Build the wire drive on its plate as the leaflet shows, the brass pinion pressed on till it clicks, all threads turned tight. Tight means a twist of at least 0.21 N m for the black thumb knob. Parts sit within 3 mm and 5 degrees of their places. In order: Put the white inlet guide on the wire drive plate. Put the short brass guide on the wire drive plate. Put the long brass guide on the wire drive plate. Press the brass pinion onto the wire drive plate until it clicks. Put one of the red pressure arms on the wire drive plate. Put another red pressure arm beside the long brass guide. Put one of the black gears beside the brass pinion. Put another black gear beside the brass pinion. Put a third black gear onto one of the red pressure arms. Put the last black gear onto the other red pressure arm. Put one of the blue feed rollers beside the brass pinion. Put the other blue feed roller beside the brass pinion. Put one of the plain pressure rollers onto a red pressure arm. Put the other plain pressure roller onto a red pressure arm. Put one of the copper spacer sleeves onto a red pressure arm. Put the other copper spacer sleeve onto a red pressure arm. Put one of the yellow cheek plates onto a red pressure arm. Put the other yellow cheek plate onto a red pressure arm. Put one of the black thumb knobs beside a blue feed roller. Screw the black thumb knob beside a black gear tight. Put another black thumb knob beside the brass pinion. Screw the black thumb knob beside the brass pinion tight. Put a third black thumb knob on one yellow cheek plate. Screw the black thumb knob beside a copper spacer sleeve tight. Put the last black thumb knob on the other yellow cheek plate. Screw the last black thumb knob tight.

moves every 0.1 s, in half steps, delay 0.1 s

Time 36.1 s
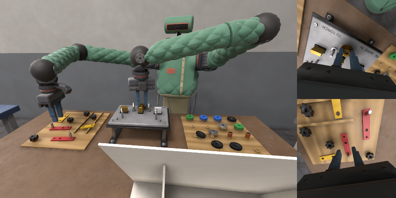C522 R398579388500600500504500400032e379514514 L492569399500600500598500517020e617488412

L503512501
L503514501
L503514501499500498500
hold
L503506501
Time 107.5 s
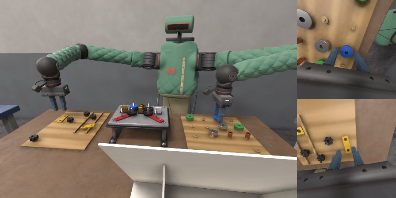C522 R388579410500600500400500499032e372515536 L586589404500600500509500600048e707514436

hold
L503496501500500500460
L503498501500500500460
L503498501500500500460
L503498501500500500462
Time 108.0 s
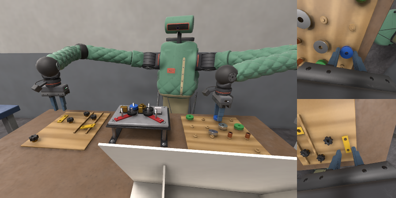C522 R388579410500600500400500499032e372515537 L586589404500600500509500600037e707514436

hold
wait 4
L503474501
L500446500e496480500
L494424500e488468498
L481418501e477466490
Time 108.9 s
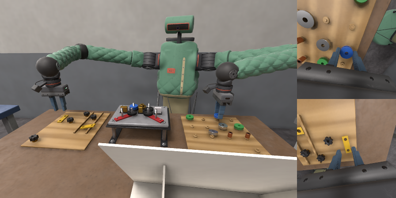C522 R388579410500600500400500499032e372515537 L586582403500600500509500600037e707510437

L454422497e453458473
L426432493
L406446490
L397456489e398468443
L390462489e391466446
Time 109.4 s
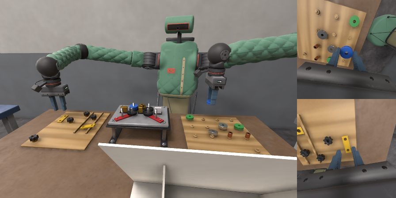C522 R388579410500600500400500499032e372515536 L571566402501600500509500600037e693501430

L392468489e390474451
L392472489e387480454
L390478489e384486457
L389482490e381490461
L388486488e381494465
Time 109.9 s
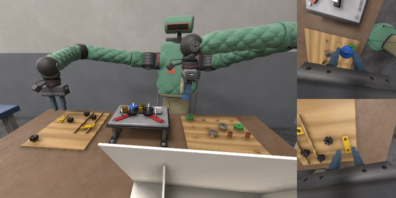C522 R388579410500600500400500499032e372515537 L537558398501600500509500600037e659492416

L388488488e379498470
L390492489e381504476
L398496491e387508480
L408502491e395512483
L441514493e430520487
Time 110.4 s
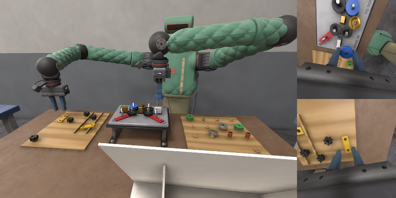C522 R388579410500600500400500499032e372515537 L507556395501600500509500600037e630490411

L473524498e459524488
L494518500e477520492
hold
hold
hold
